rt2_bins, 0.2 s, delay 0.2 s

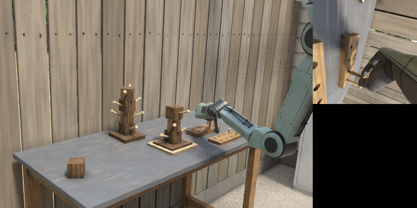R 728 -164 82, 37 -83 -41, 91 41 0, 3, tips 19 40 149, 21 70 151, 8 52 89, -13 48 79. Camera -493 1048 569, 79 -56 -24, -57 -82 4

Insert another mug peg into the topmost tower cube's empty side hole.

0 128 128 129 128 128 128 255 128 127 128 128 129 129 128 128 126 128 128 127
